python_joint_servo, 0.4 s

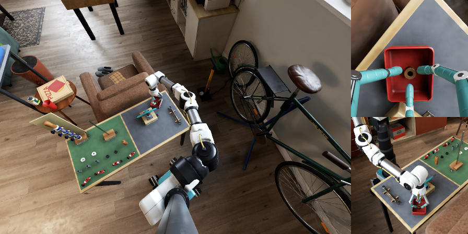R joints 67 33 -72 37 -107 77 -1, 685 -331 39, 0 0 -100, -100 -7 0, 32, tips 0 -22 199, 20 11 200, -20 11 200. Torso joints 403. Camera 38 -47 1166, 32 -26 -91, -63 -78 0
arm.servo_j([1.166, 0.567, -1.252, 0.653, -1.859, 1.340, -0.011])
arm.gripper.move(0.032)
arm.move_thumb(0.000, -0.022, 0.199)
arm.move_index(0.020, 0.011, 0.200)
arm.move_middle(-0.020, 0.011, 0.200)
torso.move(0.403)

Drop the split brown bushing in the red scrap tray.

arm.servo_j([1.227, 0.734, -1.254, 1.001, -1.872, 1.412, 0.167])
arm.move_index(0.019, 0.011, 0.200)
arm.move_middle(-0.019, 0.012, 0.200)
